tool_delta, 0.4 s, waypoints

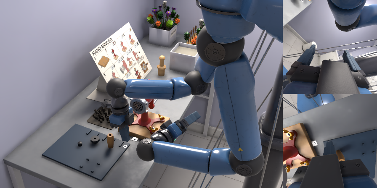R -51 840 946, 14 98 -11, -51 -2 -86, 0. L 191 744 932, 72 0 70, 37 -85 -38, 94. Base. Camera 901, 1 55 83, 100 -1 0

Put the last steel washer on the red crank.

R500500500501499499540 L500500500500500500500 B500500500
